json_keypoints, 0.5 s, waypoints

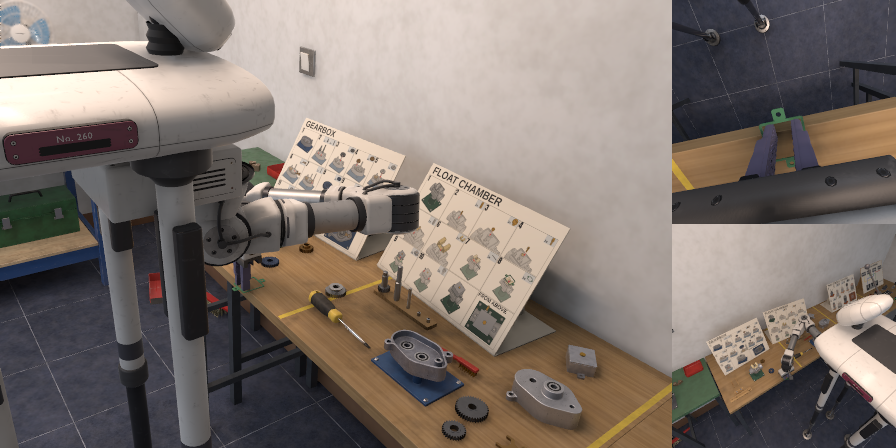R 414 234 12, 3 0 -100, 0 100 0, 19. Base. Camera -163 -848 753, 56 71 -43, 80 -60 6
{"arm": {"points": [410.3, 233.2, 131.9, 414.0, 214.4, 11.9, 413.9, 253.0, 12.1]}, "base": [0.0, 0.0, 0.000]}

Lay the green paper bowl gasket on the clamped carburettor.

{"arm": {"points": [408.3, 232.7, 135.8, 411.8, 214.3, 15.7, 411.9, 252.9, 16.0]}, "base": [0.1, -0.1, -0.001]}
